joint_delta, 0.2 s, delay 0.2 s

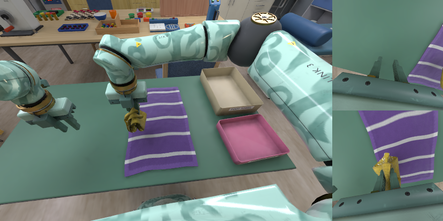R joints 106 2 -98 89 -114 99 -120, 441 62 952, 1 1 -100, -7 -100 -1, 13. L joints 118 63 -116 122 119 -92 88, 422 288 932, 1 0 -100, 6 -100 0, 31. Torso joints 282. Base. Head -9 53. Camera 162 -11 1309, 59 -9 -80, -16 -99 0

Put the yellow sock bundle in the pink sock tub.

R499655499681474505685494 L500499500500500500501500 B500500500
